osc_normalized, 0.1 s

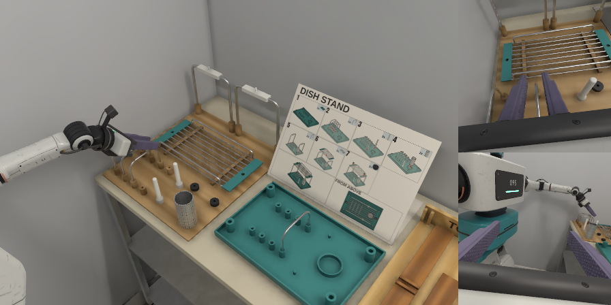R 340 -246 247, -34 94 -7, 94 34 -2, 128. L 573 626 127, 75 18 -63, 24 -97 0, 28. Base. Camera 261 -365 990, 38 63 -68, 83 -56 -7

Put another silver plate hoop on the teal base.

[0.000, 0.000, 0.000, 0.000, 0.000, 0.000, -1.00, 0.014, 0.003, -0.044, 0.000, 0.000, 0.000, 0.56, 0.000, 0.000, 0.000]
